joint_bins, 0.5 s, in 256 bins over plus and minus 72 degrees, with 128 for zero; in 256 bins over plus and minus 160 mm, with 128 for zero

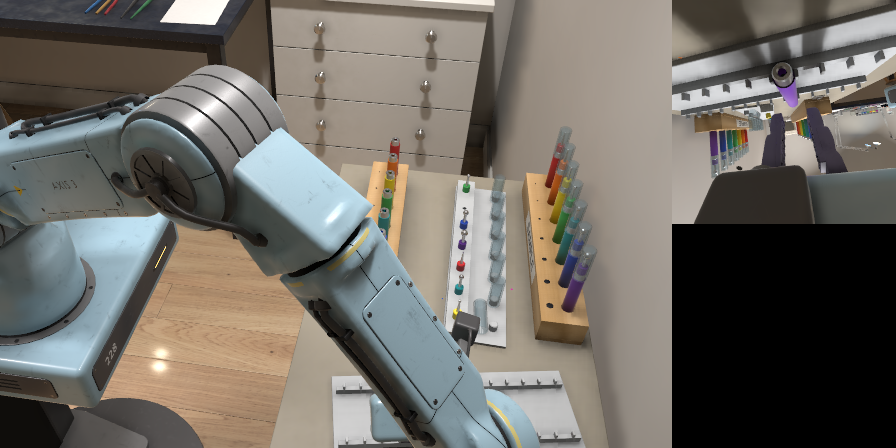R joints 21 56 0 82 13 87 11, 598 -86 56, -13 68 -72, -98 -19 -1, 24. Torso joints 506. Camera 546 -500 684, -11 74 -67, 99 15 1

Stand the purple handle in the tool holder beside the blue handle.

128 129 128 127 128 128 128 84 128
